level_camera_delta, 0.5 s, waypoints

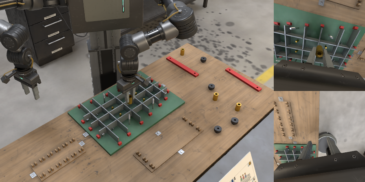R -450 921 979, 0 100 0, -84 0 55, 50. L -27 993 1031, 0 100 0, -74 0 -67, 23. Base. Camera 1124, 0 68 74, 100 -1 0

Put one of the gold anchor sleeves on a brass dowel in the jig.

R500499500500500500500 L453519489499499500477 B500500500
